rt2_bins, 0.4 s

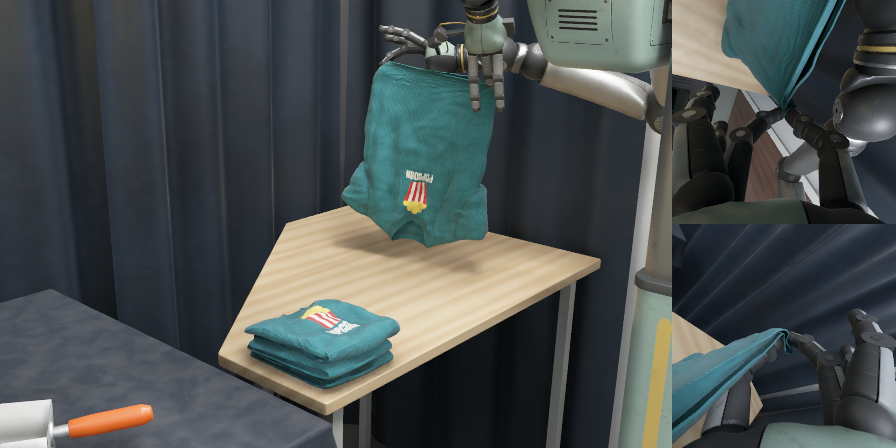R 615 -178 1161, 89 43 -15, 32 -36 87, 0, tips 0 -8 145, 23 77 145, 0 8 148, -23 78 145. L 363 -186 1159, 10 -53 -84, 34 -77 53, 0, tips 0 10 145, 23 -78 145, 0 -6 148, -23 -77 146. Base. Camera -479 1261 1353, 62 -73 -29, -76 -65 1

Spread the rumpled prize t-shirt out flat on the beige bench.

0 127 93 125 134 128 127 254 128 128 128 128 128 128 128 128 128 128 128 128 127 105 126 128 128 128 255 128 136 134 128 131 129 128 117 140 128 130 129 128 128 128
